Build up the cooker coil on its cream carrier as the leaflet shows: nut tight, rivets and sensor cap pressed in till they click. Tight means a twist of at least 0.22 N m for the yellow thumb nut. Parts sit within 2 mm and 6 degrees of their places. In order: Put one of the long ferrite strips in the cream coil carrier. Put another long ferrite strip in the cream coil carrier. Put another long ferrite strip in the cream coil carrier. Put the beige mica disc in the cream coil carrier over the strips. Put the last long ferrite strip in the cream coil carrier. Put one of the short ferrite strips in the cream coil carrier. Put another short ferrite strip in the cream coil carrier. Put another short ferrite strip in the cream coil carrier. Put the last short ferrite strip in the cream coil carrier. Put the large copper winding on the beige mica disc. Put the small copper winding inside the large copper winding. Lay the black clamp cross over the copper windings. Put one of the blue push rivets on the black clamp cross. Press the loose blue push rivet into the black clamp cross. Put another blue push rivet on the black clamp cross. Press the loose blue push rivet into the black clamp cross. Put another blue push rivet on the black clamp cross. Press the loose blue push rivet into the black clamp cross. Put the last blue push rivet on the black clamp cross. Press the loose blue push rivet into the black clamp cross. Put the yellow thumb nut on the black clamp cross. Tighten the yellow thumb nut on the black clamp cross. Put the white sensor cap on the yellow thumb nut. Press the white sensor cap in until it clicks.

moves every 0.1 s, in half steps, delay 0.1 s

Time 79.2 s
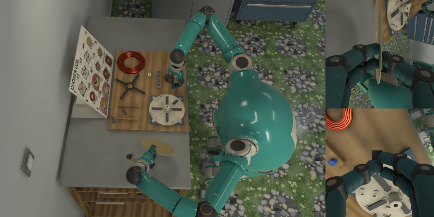C560 R529866498501600500584499446000t500491644i512507646m488507645e567800562 L503845391530564570525423559000t500507645i512493646m488494646e550803313

R445502389500516500500e407502410
R445506391500514500500
R449516396500514500500
R455528409498516501500
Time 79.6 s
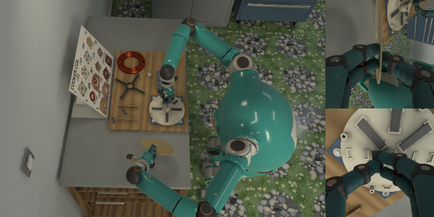C560 R517866473501600501577500436000t500491644i512507646m488507645e545802542 L503845391530564570525423559000t500507645i512493646m488494646e550803313

R470540440499516502500
R486544473501514502500
R496530493498510501500
hold
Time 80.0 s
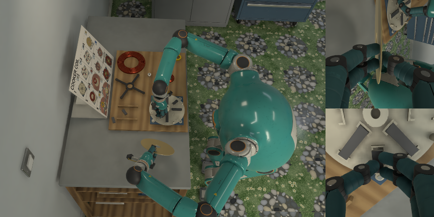C560 R510874459501600501569500427000t500491644i512507646m488507645e536807528 L503845391530564570525423559000t500507645i512493646m488494646e550803313

hold
hold
R502500499501498502500
R502500499501496502500
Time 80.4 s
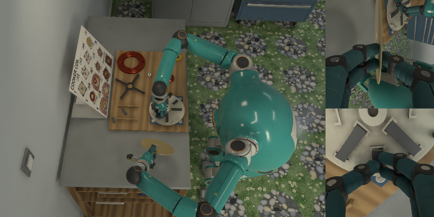C560 R509875459501600500568499426000t500491644i512507646m488507645e536808528 L503845391530564571525423559000t500507645i512493646m488494646e550803313

R502502499500494500500
R502504499
R500504500
R500506500e499498496
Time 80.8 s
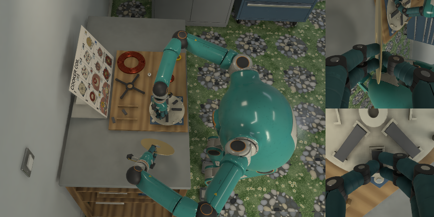C560 R510876459500600500570500428000t500491644i512507646m488507645e536809528 L503845391530564571525423559000t500507645i512493646m488494646e550803313

R500508500e499496498
R500506500
hold
hold
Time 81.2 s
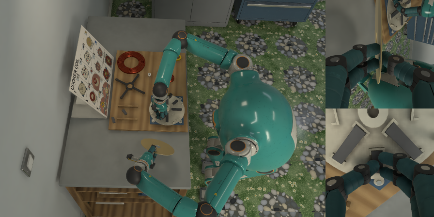C560 R510877459500600500570500428000t500491644i512507646m488507645e536808528 L503845391530564571525423559000t500507645i512493646m488494646e550803313

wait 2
Rt500502498i500499499m500499499
Rt500497500i500504500m500504500
Rt500494501i500507501m500507501
Rt500493502i500508501m500508501
